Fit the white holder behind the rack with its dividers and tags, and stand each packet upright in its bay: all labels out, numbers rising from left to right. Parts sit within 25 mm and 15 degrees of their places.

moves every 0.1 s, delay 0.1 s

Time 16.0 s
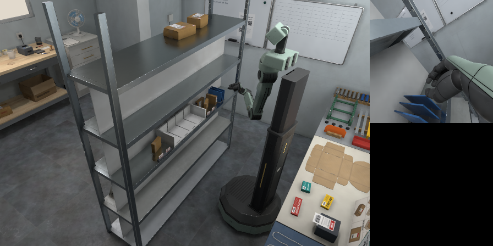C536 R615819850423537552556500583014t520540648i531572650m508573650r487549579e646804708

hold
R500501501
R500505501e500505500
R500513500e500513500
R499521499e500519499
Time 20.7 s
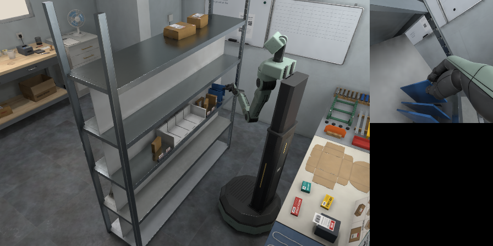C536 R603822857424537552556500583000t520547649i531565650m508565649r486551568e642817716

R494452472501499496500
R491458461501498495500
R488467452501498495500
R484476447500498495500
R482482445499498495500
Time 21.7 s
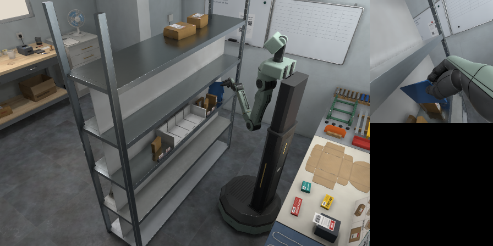C536 R588791810430551549553492584000t520547648i531565650m508565649r486552567e642821693

R467499453497497497500
R466501456498497498500
R466503459
R466503461
R466504463
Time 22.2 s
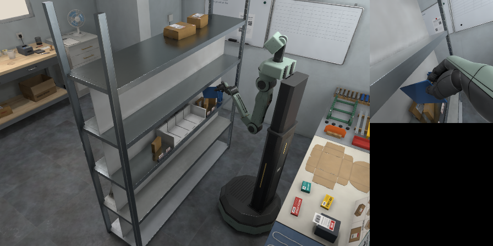C536 R571790785430556545550493586000t520547648i531565650m508565649r486552567e644822687

R466506464500499500500
R465506464501500501500
R464506463502500502500
R463507463503500502500
R461509462504500502500
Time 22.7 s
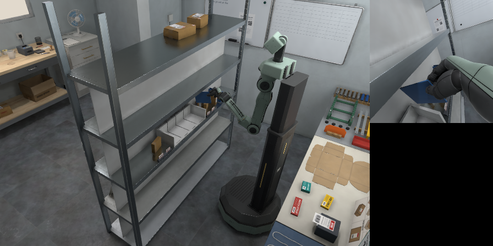C536 R553793765430554547552492585000t520547648i531565650m508565649r486552567e641822686

R459511461504500502500
R458515462504500503500
R460520467505501503500
R469522479504501503500
R481520492503500502500
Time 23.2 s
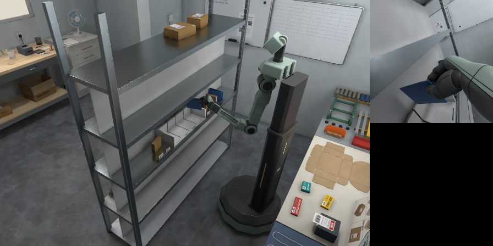C536 R531799745429545554555487582000t520547648i531565650m508565649r486552567e633821685

R491512499
hold
hold
R499503499501501501500
R498505498503502502500i498490496m500493497
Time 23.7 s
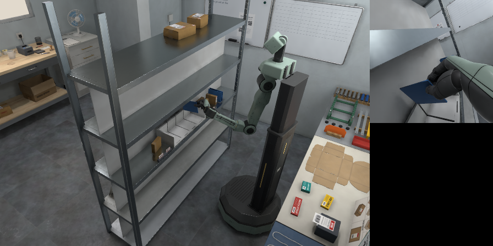C536 R526804743429543556556486582000t520547648i531565650m508565649r486552567e631821684

R497505499504502503500
R498505500504502503500
R499505500503502501500
R500506500501501500500
R500505500
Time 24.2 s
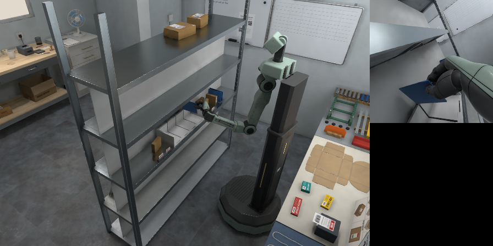C536 R525807743430536561559483579000t520547649i531565650m508566650r486552567e631821684

R500505500
R499503499
R499501498
R498499497
R498499497
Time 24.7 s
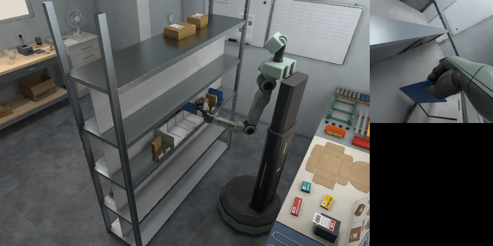C536 R525809743430536561560483579000t520547649i531565650m508566650r486552567e631821684

R498500497
R499501498499500501500
R502501503497500502500
R505502508494500504500
R507505510493500505500
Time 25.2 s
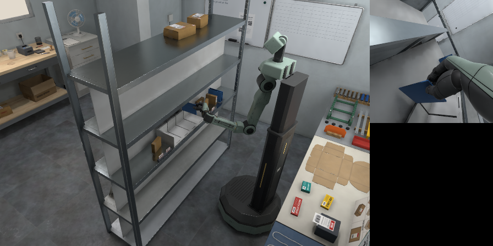C536 R524809742429537560560485579000t520547649i531565650m508566650r486552567e630821684

R507507509493500505500
R504504505496500503500
R501501502
hold
hold
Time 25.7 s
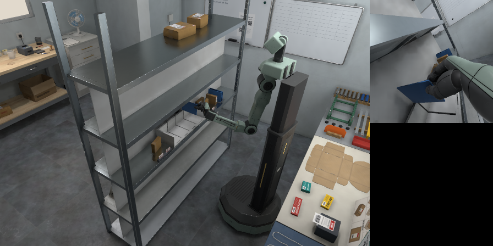C536 R527811745427537557560497580000t520547648i531565650m508566650r486552567e633821684

R499491498501501497500
R497482496501503493500
R496480494502504491500
R496484494502504491500
R498491496502502494500
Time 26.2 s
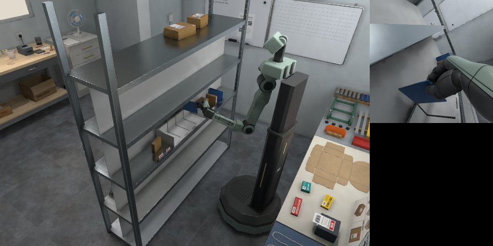C536 R526805744432542560562490577000t520547648i531565650m508566650r486552567e627820684

hold
hold
hold
R500506501502499503500
R499511501503499505500t504518494
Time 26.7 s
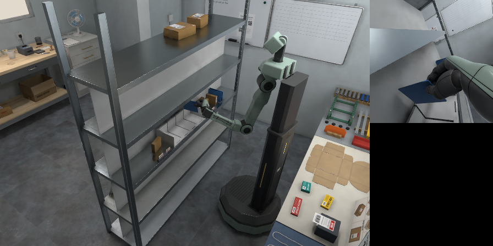C536 R526803743436544562563485576000t520547648i531565650m508566650r486552567e624819684

R500510501502499504500
R500506501
R500505500
R500505499
R499503498
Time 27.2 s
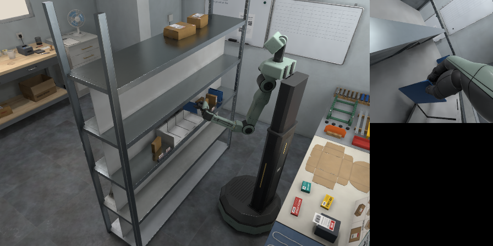C536 R525808744433539562563486577000t520547649i531565650m508566650r486552567e628820684

R498501498
R498500498
R499500497
R499500497
R499500498
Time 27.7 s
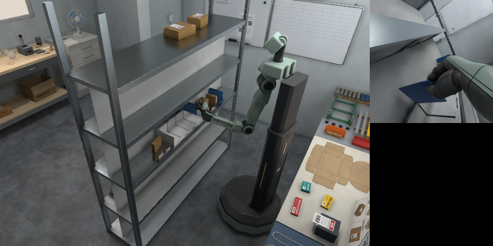C536 R524809742433539562563486577000t520547649i531565650m508566650r486552567e627820684

R502501503497500502500
R505502508494500504500
R507505510493500506500
R507507509493500505500
R504504505496500503500
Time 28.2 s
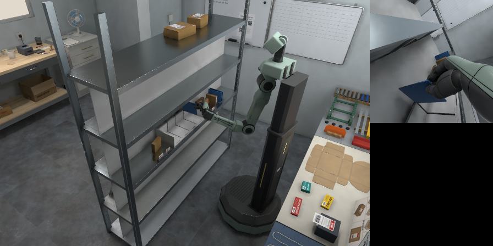C536 R526810745430540560563495577000t520547649i531565650m508566650r486552567e629820684

hold
hold
hold
hold
R500508501501499501500
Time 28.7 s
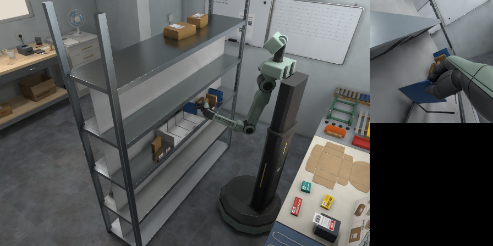C536 R527811746429540558563500577000t520547649i531565650m508566650r486552567e630821685

R499518500503499501500
R500527500503500502500
R500533499502500503500
R501535500
R501533501501500502500
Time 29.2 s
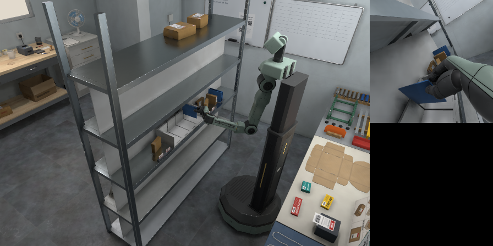C536 R526822746428536559563499578000t520547649i531565650m508566650r486552567e634821684

R501525501
R500518501
R500510501500500500500
R500505500
R499502499
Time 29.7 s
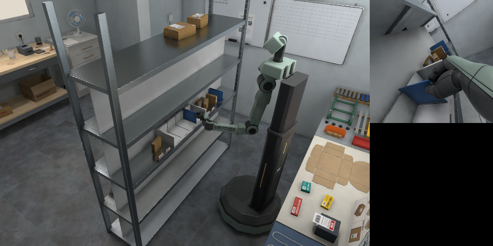C536 R526834747427534560563499578000t520547649i531565650m508566650r486552567e636821684

R498501498
R498501498
R498500498
R498500497
Rt503517494m499491496
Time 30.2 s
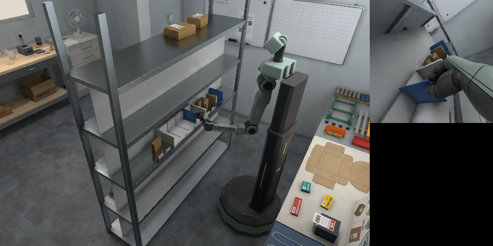C536 R526835746427534560563499577000t520547649i531566650m509566650r486552567e635821684

R499500500
R501500502
R502500503
R503501504
R501501502
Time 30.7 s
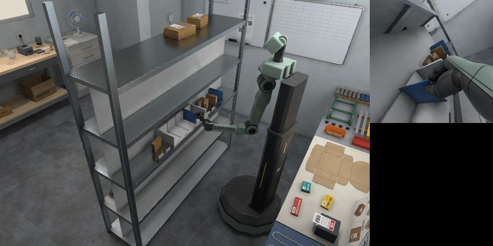C536 R526835746427534560563499578000t520547649i531566650m508566650r486552567e635821684

R500503500
R499504499
R499504499
hold
hold
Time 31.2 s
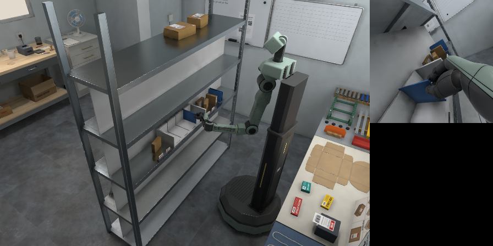C536 R526837746427534560563499578000t520547649i531565650m508566650r486552567e635821684

Rt503513496i498493497m499494497
Rt501504499i499498499m500498499
Rt500499500i500501500m500501500
hold
Rt500499500
Ri500501500m500501500
Rt500497500i500503500m500503500
Rt500493500i500507500m500507500r500499503
Rr500499506
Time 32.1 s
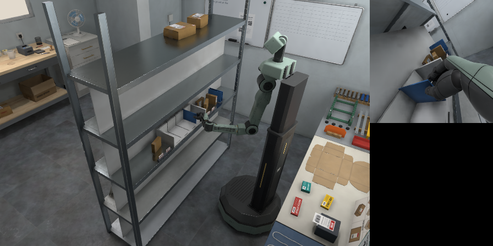C536 R526837746427534560563499578007t520543649i531569650m508569650r486552568e635821684

Rt500497500m500503500r500499506
Ri500501500r501499506
Rr501499505
Rr500498505
Rr500499503
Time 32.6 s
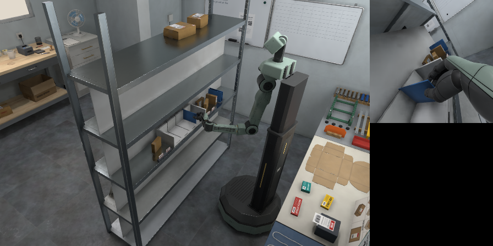C536 R526837746427534560563499578016t520538649i531574650m508574650r487549577e635821684

R501500499
R509500494
R519499487
R526496483
R526493483
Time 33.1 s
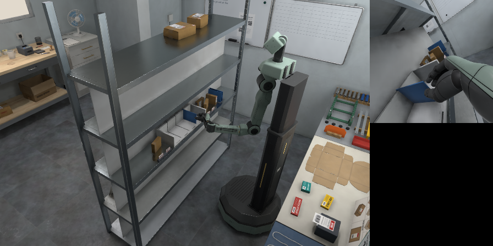C536 R532837742427534560563499578016t520538649i531574650m508574650r487548579e640822684

R516495489
R505499497
hold
hold
R507498509498500498500
